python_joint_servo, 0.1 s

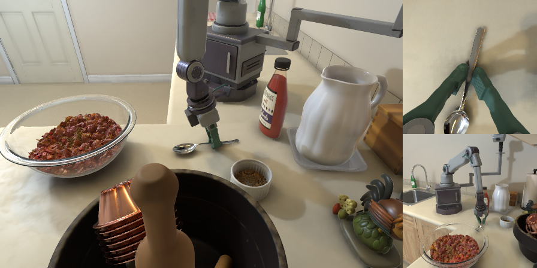R joints -24 64 106 36 25 19, 308 197 17, -25 16 -95, 49 87 1, 7. Camera 732 530 432, -60 -54 -59, -67 74 1
arm.servo_j([-0.424, 1.117, 1.843, 0.631, 0.430, 0.332])
arm.gripper.move(0.007)

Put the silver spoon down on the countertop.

arm.gripper.move(0.030)
